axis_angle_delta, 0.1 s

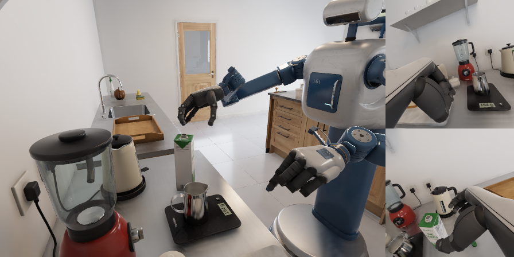R 845 -4 261, 45 58 -67, 82 -57 6, 104, tips 22 4 177, 30 129 178, 6 129 178, -18 130 173, -39 130 154. L 747 380 153, 63 -22 -74, -76 -35 -55, 0, tips 30 -63 114, 25 -67 177, 9 -62 105, -14 -57 94, -32 -55 85. Camera 1122 805 522, -29 -90 -33, -95 32 -3

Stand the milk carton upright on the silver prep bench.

done
